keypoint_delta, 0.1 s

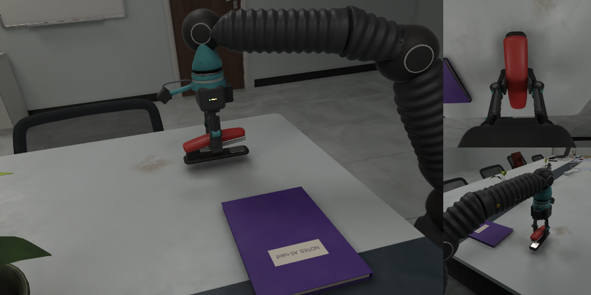R -39 296 621, 0 100 0, -22 0 97, 34. Camera 352, -3 45 89, 100 8 0

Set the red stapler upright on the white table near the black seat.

R500506500492501533507501467
